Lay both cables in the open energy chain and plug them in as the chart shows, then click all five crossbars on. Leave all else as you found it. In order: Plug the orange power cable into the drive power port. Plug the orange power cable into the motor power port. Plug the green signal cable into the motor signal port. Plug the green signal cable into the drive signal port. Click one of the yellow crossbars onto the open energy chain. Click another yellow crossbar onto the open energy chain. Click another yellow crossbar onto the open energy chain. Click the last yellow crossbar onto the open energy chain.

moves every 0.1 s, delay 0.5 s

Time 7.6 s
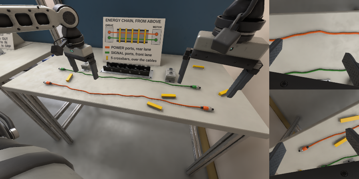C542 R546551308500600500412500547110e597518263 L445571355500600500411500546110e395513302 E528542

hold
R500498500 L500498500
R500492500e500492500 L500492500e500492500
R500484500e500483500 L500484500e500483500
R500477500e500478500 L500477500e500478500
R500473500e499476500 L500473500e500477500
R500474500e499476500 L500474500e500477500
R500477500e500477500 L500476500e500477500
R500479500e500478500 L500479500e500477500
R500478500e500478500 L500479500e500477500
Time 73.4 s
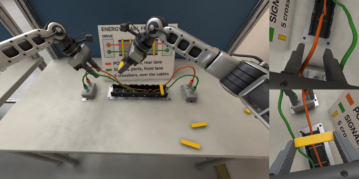C550 R480582350439579504507500600068e569553304 L456592352550587499498500400035e396545288 E500550

hold
L500500504
L500500507
hold
L500500502
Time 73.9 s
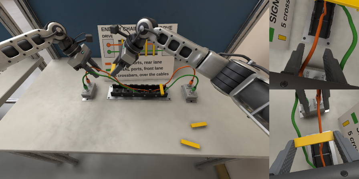C550 R476582348438579501501500600068e566553304 L456592352550587499498500400035e396545288 E500550

hold
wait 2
L500500501500500500493
L500500503
hold
hold
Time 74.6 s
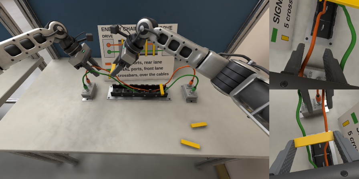C550 R476582348438579501502500600068e566553304 L456592354550587499498500400035e397545290 E500550

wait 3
R506509500
R513519500
R519527501
R520529501
R514529500
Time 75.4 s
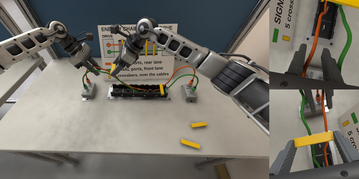C550 R476582348438579501502500600068e566553304 L456592355550587499498500400028e398545290 E500550

R506526500500501499500
R497523500
R491519500
R489518499
R489517500
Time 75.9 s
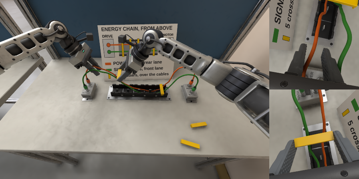C550 R483594348438579501502500600068e572560301 L456592355550587499498500400028e398545290 E500550

R489517500
R489515500
R490513499
R492510500
R495505500
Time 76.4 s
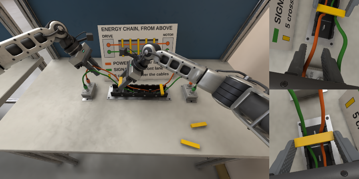C550 R481605348439579501502500600068e568564300 L456592355550587499498500400028e398545290 E500550

hold
hold
hold
R501505500
R502508500
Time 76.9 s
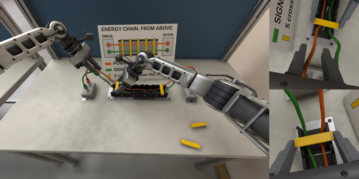C550 R476612348439579501502500600068e563566299 L456592355550587499498500400028e398545290 E500550

R501507500
R499504501
R497503500
R497503500
R499504500
R500505500
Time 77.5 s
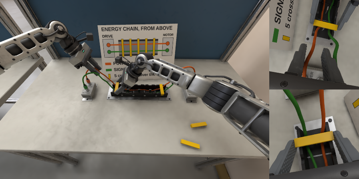C550 R476614348439579502502500600068e563567299 L456592355550587499498500400028e398545290 E500550

R500504500
R500501500
hold
R500500500
hold
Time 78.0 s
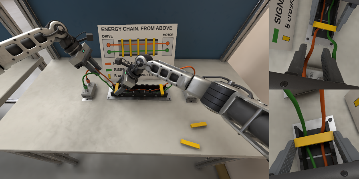C550 R475615348439579502502500600068e562567299 L456592355550587499498500400028e398545290 E500550

hold
R500500500500500500518
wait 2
R500500500
R503493500 L497494500
R507482500 L491484500e495489499
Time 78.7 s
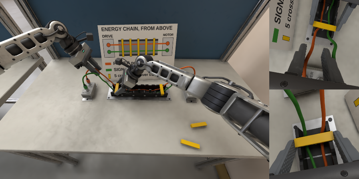C550 R476615348439579502502500600068e562567298 L456592355550587499498500400028e398545290 E500550

R516475497499507499493 L484472500
R527478491498519498500 L479463498
R535486486497530497493 L481464485500500500506
R539494483497536497500 L489473463
R540499482497539497492 L495484446500500500505
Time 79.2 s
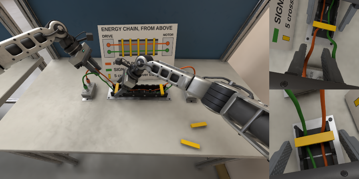C550 R477613348439579501502500600086e564566299 L455590355550587499498500400028e397543290 E500550

R540500481497540498500 L497489440
R541500481496540498492 L498499441499501500505
R542500481496540497500 L499514446
R542500481496540497492 L500529460
R543501480496540497500 L500540480499500499500
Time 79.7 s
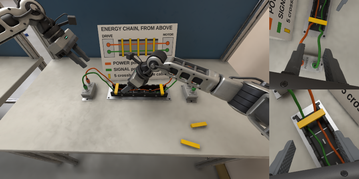C550 R493605342449582525546502589064e586565292 L447574345550587500499500400039e385537279 E500550

R543501479495540498500 L501541495
R543501478495540499500e506506490 L500534501
R543501476495540500500e510493496 L500521501
R543501475495540501500e515480502
R542501475495540501503e517474504
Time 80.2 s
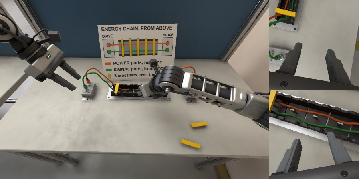C550 R515605332480586548594503535048e595569284 L446580319550587499498500400044e375538261 E500550

R541500475495540502500e518472502
R541500474495540502497e519471499 L500500500
R541500474495540502500e521471495
R539500474495539502500e521480488
R536500475496537502500e520489482
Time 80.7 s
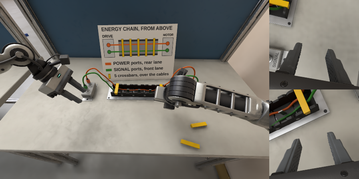C550 R538605320513589543593504463048e602564282 L446593319550587499498500400044e376540261 E500550

R531500478496532502500
R524500483497525502500
R515500489498516501500
R506500495499507500500
hold
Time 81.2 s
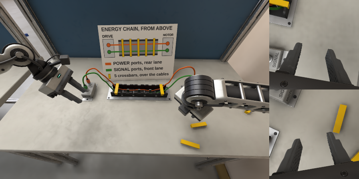C550 R559605306532593519546502411046e613553276 L446593318550587499498500400044e376540261 E500550

hold
R501510501500500500495
R502520502500500500489
R503527502
R503528502
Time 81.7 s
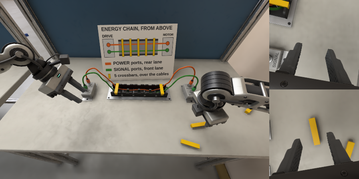C550 R568604300534594505515500401046e617551271 L446593319550587499498500400044e376540261 E500550

R504525501
R504519501
R504515500
R504512500500500500503
R503507501
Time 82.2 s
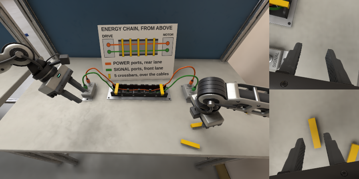C550 R569613301534594505515500401035e616554270 L446593318550587499498500400044e376540261 E500550

R501502500500500500462
hold
hold
hold
hold
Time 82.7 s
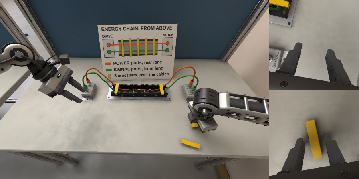C550 R571622301534594505515500401038e616556268 L446593319550587499498500400044e376540261 E500550

hold
R499489501500499500500
R494478502500497500500
R476476507500488500500e490497519
R457481512500478500500
R445485517500472500500
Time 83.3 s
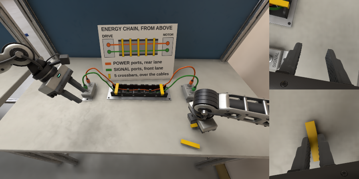C550 R571622301534594505515500401015e616556268 L446593319550587499498500400044e376540261 E500550

R442488519500470500500e461506540
R443490525500469500500e460493541
R445490532500469500500e462487537
R449491538500469501500e466488529
R453492542500469501500
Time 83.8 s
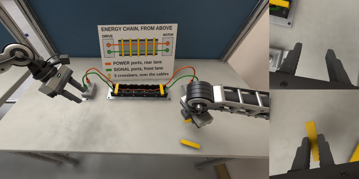C550 R556612306531594514542500409015e608557279 L446593319550587499498500400044e376540261 E500550

R457492546500469501500
R458492548500470501500
R462493545500472501500
R466494539501475501500
R473495531501480501500
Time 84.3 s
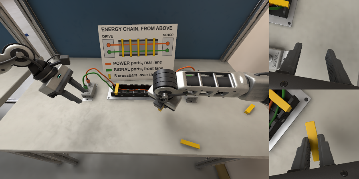C550 R527607323519594528584499446015e588553297 L446593318550587499498500400044e376540261 E500550

R480496523501486501500
R490498513500493501500
R497499505
hold
hold
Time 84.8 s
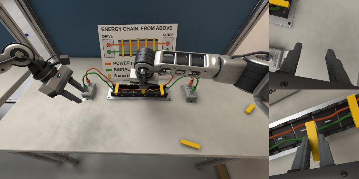C550 R508604344504594534600499492015e575548304 L446593319550587499498500400044e376540261 E500550

R501501500500500500500
hold
R501505499
R501511499
R501517500
R500519500
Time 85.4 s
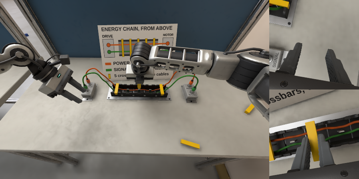C550 R505603348501594534600500498015e573547305 L446593319550587499498500400044e376540261 E500550

R500517500
R500514500
R500510500
R499508499
R499506500
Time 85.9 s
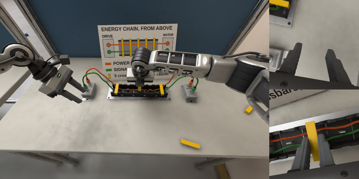C550 R506609348501594534600500498015e572550304 L446593318550587499498500400044e376540261 E500550

R501505499
R502505499
R501506499
R500505499500500500500
R500503499
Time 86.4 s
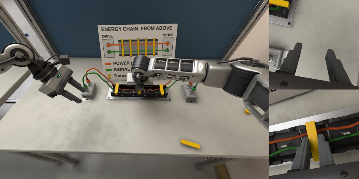C550 R505615348501594534600500498015e572553303 L446593319550587499498500400044e376540261 E500550

R500501499
hold
hold
R501501499499500500518
hold
hold
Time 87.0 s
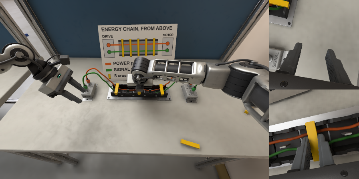C550 R505616348501594535600500498015e572553303 L446593318550587499498500400044e376540261 E500550

R500500500
R500498500 L503500499
R500488498 L517502494500501501500
R502477495 L535504488500503502500
R515473486500503500505 L550506483501504502500e514506526
R530475476500507500500e532486494 L557506480501504503500
